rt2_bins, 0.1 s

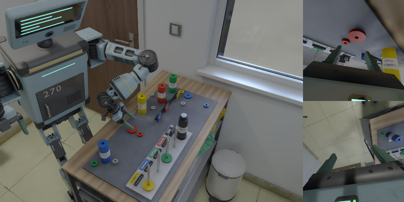R 375 -333 358, 9 1 -100, -17 99 0, 110. L 377 219 71, 46 45 -77, -69 72 0, 71. Base. Camera 1141 -373 1025, -55 54 -64, 70 72 0

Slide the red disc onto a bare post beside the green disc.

0 128 128 128 128 128 128 0 128 128 123 128 128 129 91 128 128 128
